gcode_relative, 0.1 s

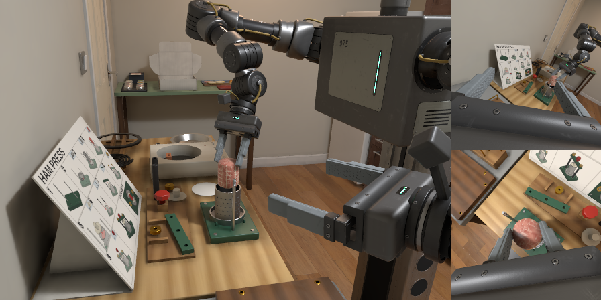R 442 -52 1027, 39 41 -83, 72 -70 0, 50. L 496 419 1179, 45 -89 -7, -89 -45 9, 110. Camera 715 763 1364, -29 -89 -34, -95 30 2

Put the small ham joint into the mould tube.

T1 G91 G1 X-0.2 Y-0.2 Z-1.2 A0.0 B0.0 C0.0 S40.7
